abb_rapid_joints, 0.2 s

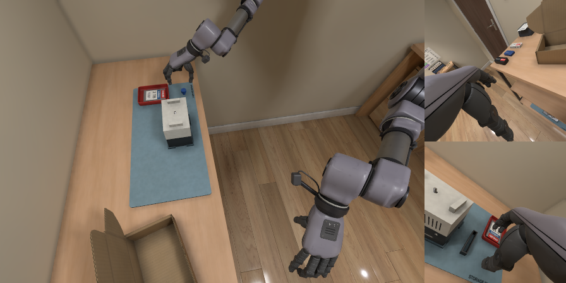R joints -26 30 102 -11 -53 69, 338 -496 132, 5 -4 -100, 71 -70 7, 70, tips 15 6 125, 24 90 126, 5 91 125, -11 40 66, -27 37 60. L joints 17 -3 82 161 60 -149, 599 163 162, 10 -4 -99, -90 -43 -7, 96, tips 15 12 123, 26 -105 124, 5 -106 125, -16 -106 122, -40 -102 103. Torso joints 777. Base. Camera 782 39 749, -41 -33 -85, -63 77 0
T_ROB_R: MoveAbsJ [-26.0,30.1,102.2,-11.4,-52.8,69.2], vmax, fine, tool0;
T_ROB_R: g_MoveTo 69.6;
T_ROB_R: Set_thumb [14.9,6.0,124.7];
T_ROB_R: Set_index [24.4,89.8,125.8];
T_ROB_R: Set_middle [5.0,91.5,125.4];
T_ROB_R: Set_ring [-11.3,39.9,66.2];
T_ROB_R: Set_little [-27.0,37.2,59.8];
T_ROB_L: MoveAbsJ [16.8,-3.2,81.7,161.0,60.1,-149.3], vmax, fine, tool0;
T_ROB_L: g_MoveTo 96.0;
T_ROB_L: Set_thumb [15.0,12.0,123.1];
T_ROB_L: Set_index [25.9,-105.4,124.4];
T_ROB_L: Set_middle [5.0,-106.2,125.3];
T_ROB_L: Set_ring [-16.1,-106.4,121.7];
T_ROB_L: Set_little [-39.7,-102.0,103.2];
Set_torso [776.8];
Set_base [0.0,0.0,0.0];

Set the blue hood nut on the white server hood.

T_ROB_R: MoveAbsJ [-26.5,31.1,95.1,-8.4,-47.6,70.3], vmax, fine, tool0;
T_ROB_R: g_MoveTo 51.4;
T_ROB_R: Set_thumb [14.8,17.0,124.7];
T_ROB_R: Set_index [23.4,79.8,125.8];
T_ROB_R: Set_middle [5.0,80.5,125.4];
T_ROB_R: Set_ring [-11.2,39.5,66.4];
T_ROB_R: Set_little [-26.9,37.3,59.7];
T_ROB_L: MoveAbsJ [16.8,-3.2,81.7,160.9,60.1,-149.3], vmax, fine, tool0;
Set_base [0.1,0.0,0.0];
